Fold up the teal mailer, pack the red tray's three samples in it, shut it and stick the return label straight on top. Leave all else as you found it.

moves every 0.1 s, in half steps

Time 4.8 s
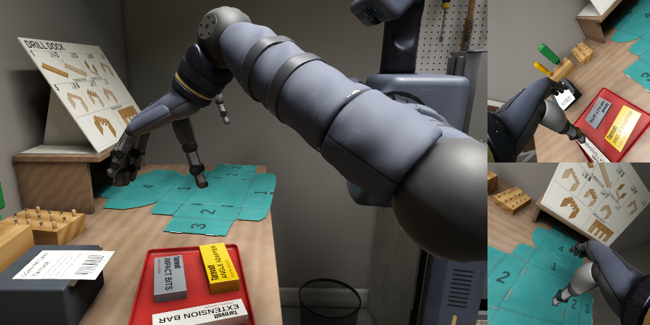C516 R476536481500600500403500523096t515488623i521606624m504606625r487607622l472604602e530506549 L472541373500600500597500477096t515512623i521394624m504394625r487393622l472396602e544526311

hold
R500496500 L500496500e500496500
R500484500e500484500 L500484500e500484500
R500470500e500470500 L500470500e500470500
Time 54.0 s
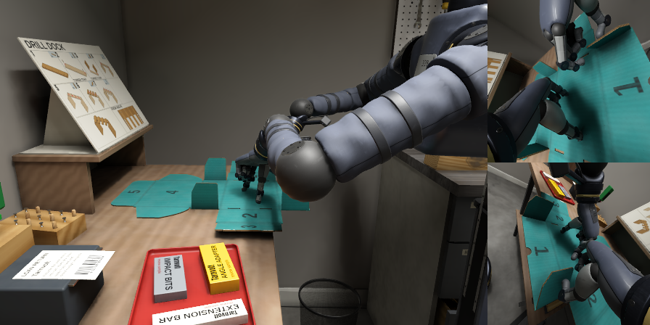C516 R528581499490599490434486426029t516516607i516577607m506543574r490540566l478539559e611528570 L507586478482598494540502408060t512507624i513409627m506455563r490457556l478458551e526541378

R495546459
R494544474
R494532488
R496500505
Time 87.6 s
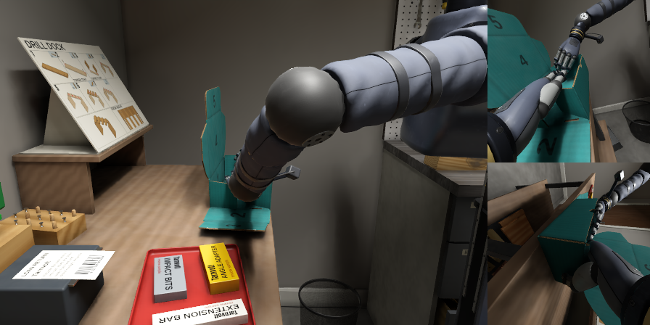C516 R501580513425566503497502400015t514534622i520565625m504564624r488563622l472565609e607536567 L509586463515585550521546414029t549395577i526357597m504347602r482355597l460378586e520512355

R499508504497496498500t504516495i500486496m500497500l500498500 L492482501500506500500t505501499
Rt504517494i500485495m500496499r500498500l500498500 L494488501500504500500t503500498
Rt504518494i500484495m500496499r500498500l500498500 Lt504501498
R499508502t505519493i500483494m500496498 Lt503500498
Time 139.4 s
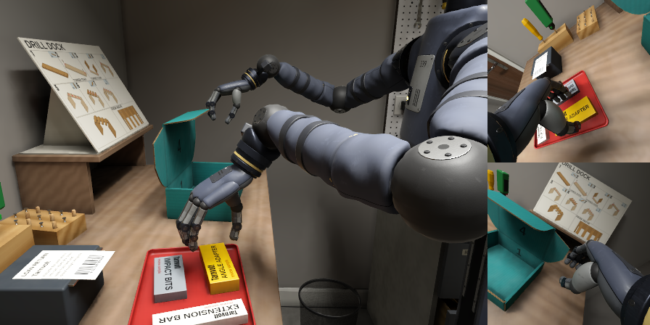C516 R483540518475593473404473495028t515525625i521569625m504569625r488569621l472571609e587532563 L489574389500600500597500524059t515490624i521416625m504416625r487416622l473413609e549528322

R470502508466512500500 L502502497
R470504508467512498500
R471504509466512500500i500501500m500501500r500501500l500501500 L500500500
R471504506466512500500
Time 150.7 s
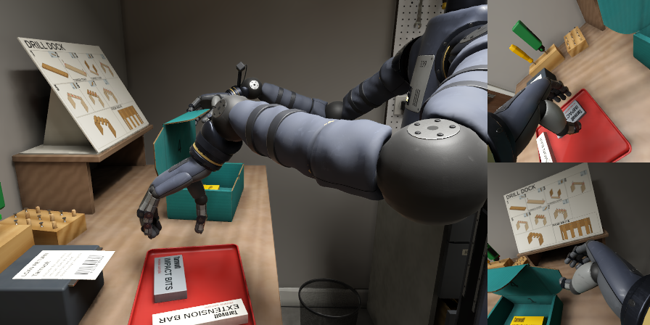C516 R466541520464556425407487535031t515524624i521570625m504570625r488570621l472572609e583543554 L472570388500600500600500502060t515491624i521416625m504416625r488415622l472413609e545524324

L495522439500466500500
L496518448500470500500
L497514463498478499500
L496508478498486499500
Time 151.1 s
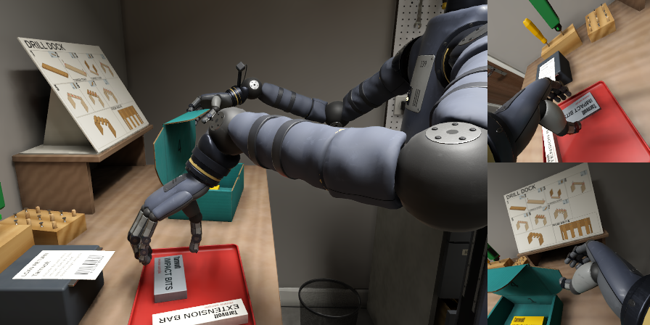C516 R466541520464556425407487535031t515524624i521570625m504570625r488570621l472572609e583543554 L472574378500600500598500522060t515491624i521416625m504416625r488415622l472412609e548524321

L497504490
L499502494499498502500
L501500498
L502500501500500500500
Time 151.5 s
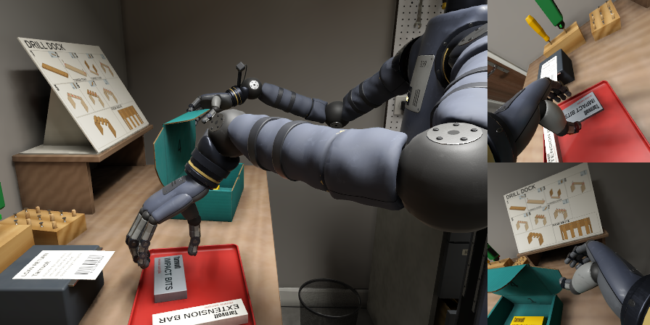C516 R466541520464556425407487535031t515524624i521570625m504570625r488570622l472572609e583543554 L471575377500600500597500524060t515491624i521416625m504416625r488415622l472412609e549525321

hold
hold
L500520500
L500540500
L501544498
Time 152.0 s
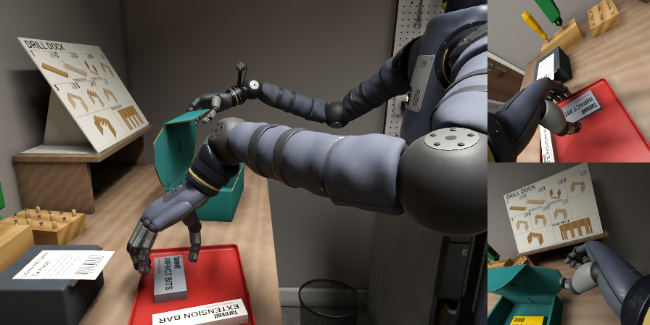C516 R466541520464556425407487535031t515524624i521570625m504570625r488570622l472572609e583543554 L471579377500600500597500523060t515491624i521416625m504416625r488415622l472412609e549526321

L501534498l500501500
L500526500
L500518500
L500510500
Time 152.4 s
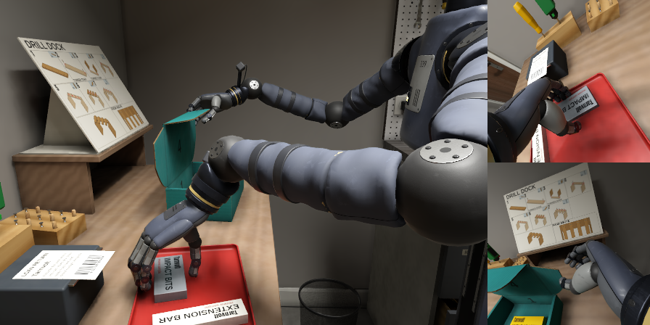C516 R466541520464556425407487535031t515524624i521570625m504570625r488570621l472572609e583543554 L471585377500600500597500524060t515491624i521416625m504416625r488415622l473413609e549528322

hold
hold
Lt500497500i500503500m500502500r500503500l500503500
L500502500t500495500i500502500m500501500
Lt500490500i500505500m500503500
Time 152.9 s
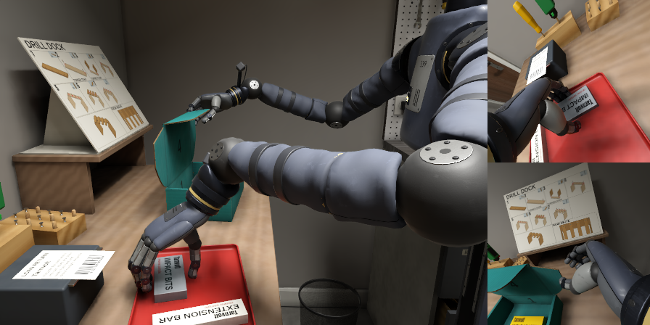C516 R466541520464556425407487535031t515524624i521570625m504570625r488570622l472572609e583543554 L471585377500600500597500523057t515489624i521418625m504416625r488417622l473416609e549529322

Lt500485499i499507500m500505500
Lt500486498i499507499m500506499r500503500l500502500
Lt501488498i500508499m500506499r500508500l500508500
L498502499i500509499r500508500l500508500
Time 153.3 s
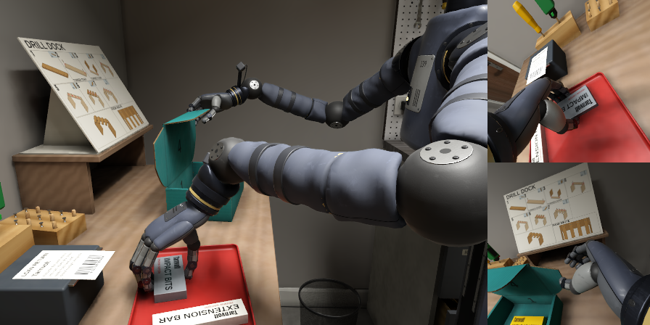C516 R466541520464556425407487535031t515524624i521570625m504570625r488570621l472572609e583543554 L471585377500600500597500523046t515481624i521421625m504420625r488420622l473419609e549529322

Lt501488498r500502500
L500500500r500501499
L500490500t500487498
L499476502e495484496
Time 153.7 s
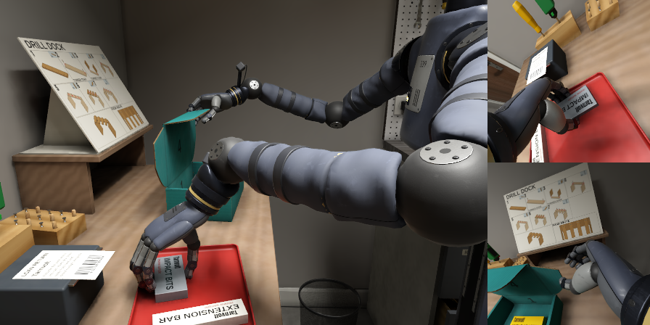C516 R466541520464556425407487535031t515524624i521570625m504570625r488570622l472572609e583543554 L471585377500600500597500523045t516482624i521422625m504421625r488422621l473425609e549528322

L499458504500502500500
L501448508500506500500
L503454527500516500500
L505462548500526500500
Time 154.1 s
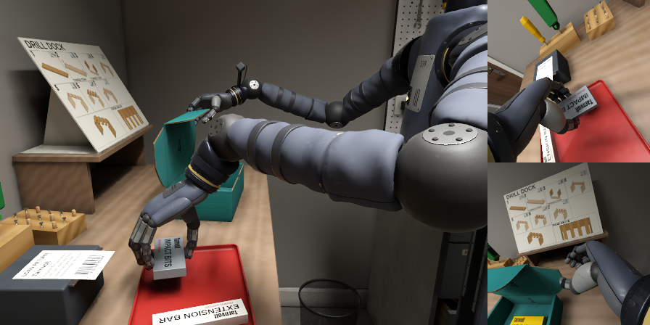C516 R466541520464556425407487535031t515524624i521570625m504570625r488570622l472572609e583543554 L471576380500600500598500518045t516482624i521422625m504421625r488422621l473425609e548525322

L505468561500532500500
L506472564500536500500
L508474567500538500500
L509474566500538500500
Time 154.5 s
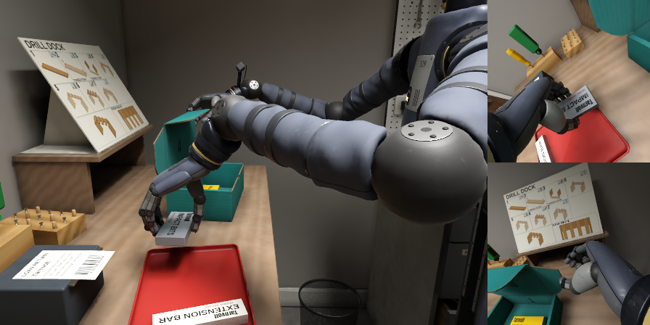C516 R466541520464556425407487535031t515524624i521570625m504570625r488570622l472572609e583543554 L473569394500600499600500491045t516482624i521422625m504421625r488422621l473425609e544525325

L508474565502538501500
L508474565502538501500
L506474566500538500500
L506474566500536500500e472492529
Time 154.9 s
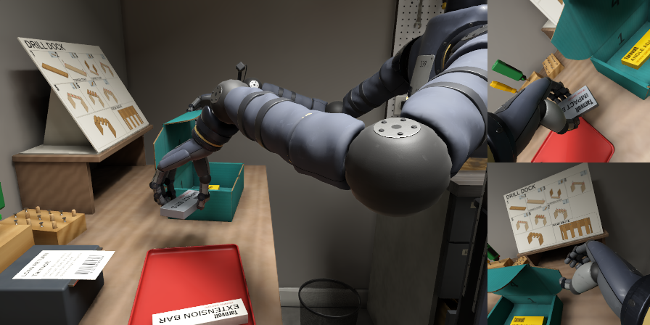C516 R466541520464556425407487535031t515524624i521570625m504570625r488570622l472572609e583543554 L474564409500600500592500462045t516482624i521422625m504421625r488422621l473425609e538525330

L508474567500534500500e469490532
L508476570500528500500
L507486582501508498500
L506496593501488498500
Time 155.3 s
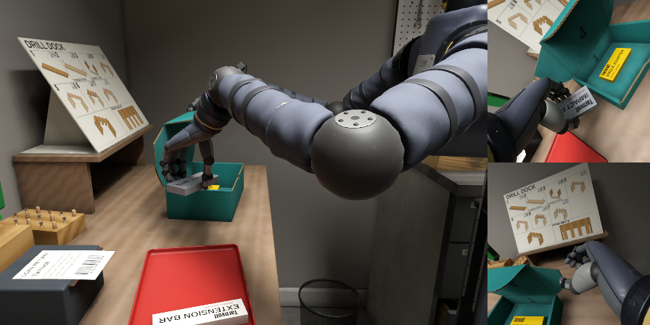C516 R466541520464556425407487535031t515524624i521570625m504570625r488570621l472572609e583543554 L476559425500600500584500446045t516482624i521422625m504421625r488422621l473425609e531524340

L505504602502476501500
L503504606500468503500
L504506607500464500500e464510615
L505506605500466500500e472504618
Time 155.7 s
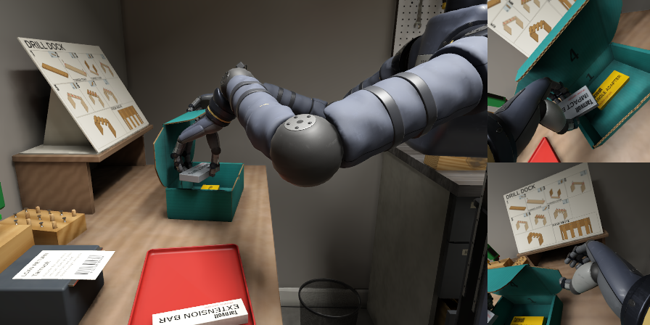C516 R466541520464556425407487535031t515524624i521570625m504570625r488570622l472572609e583543554 L477560448500600500594500466045t516482624i521422625m504421625r488422621l473425609e522528363

L505506595499470502500t499487498r500501500e481502612
L505504582500472500500
L504502560502480501500
L503500537502488501500
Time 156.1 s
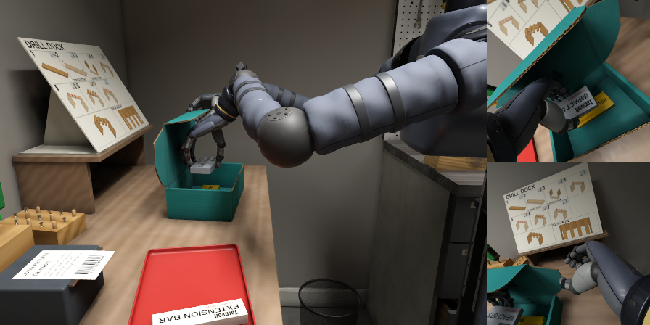C516 R466541521464556425407487535031t515524624i521570625m504570625r488570621l472572609e583543554 L478562465501600500599499485045t515482624i521422625m504421625r488421621l473425609e519528385

L502500518500494500500
L500500507
hold
hold
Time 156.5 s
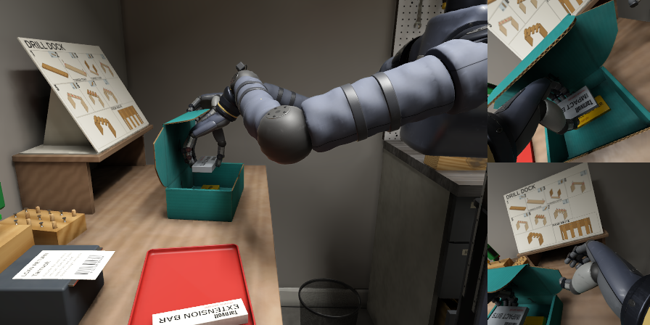C516 R466541520464556425407487535031t515524624i521570625m504570625r488570622l472572609e583543554 L478562469500600500599500489045t515482624i521422625m504421625r488421621l473425609e520528388

hold
L501526498
L501554498
L500564500
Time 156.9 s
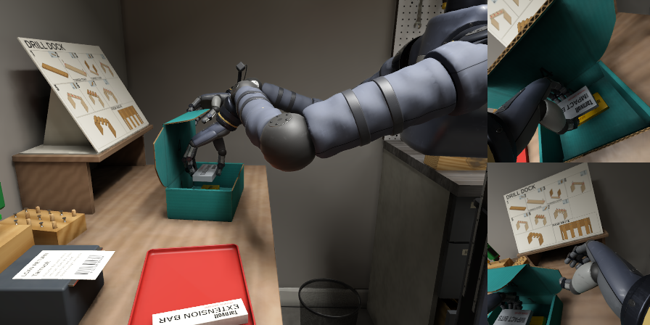C516 R466541520464556425407487535031t515524624i521570625m504570625r488570622l472572609e583543554 L478570469500600500599500489045t515482624i521422625m504421625r488421621l473425609e521531388

L500560500
L502550501e508516499
L500536500
L500522500t501489498i500506499r500501500
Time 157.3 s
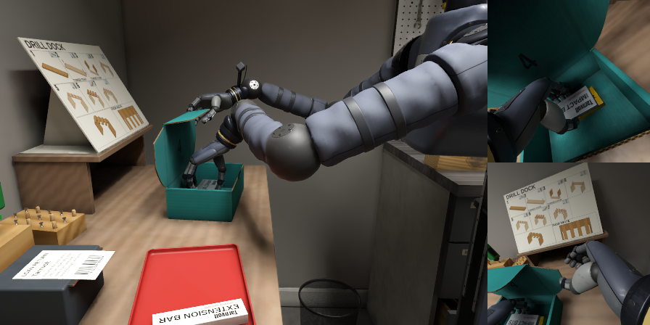C516 R466541520464556425407487535031t515524624i521570625m504570625r488570621l472572609e583543554 L478580469500600500599500489045t515482624i521422625m504421625r488421621l473425609e523536388

L501512498t500492499i500505500m500502500
L500504500t500497500i500502500m500501500r500501500
Lt500501500i500499500m500499500r500499500l500499500
Lt500502500i500498500m500498500r500497500l500497500
Lt500503500i500497500m500496500r500496500l500496500
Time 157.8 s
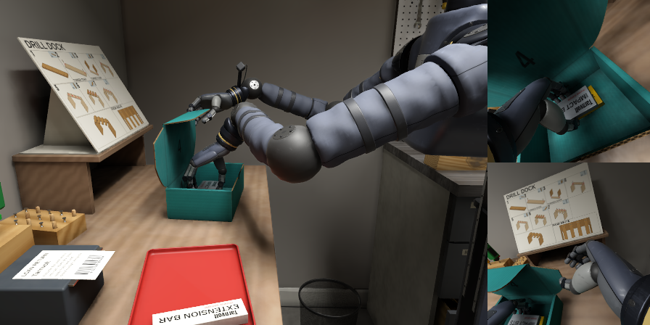C516 R466541520464556425407487535031t515524624i521570625m504570625r488570621l472572609e583543554 L478581469500600500599500489049t515484624i521420625m503420625r488420621l473424609e523536388

Lm500497500r500498500
Lt500503500i500499500m500499500l500497500
Lm500501500l500495500
L501496498t500503500i500499500m501500500r500499500l500494500
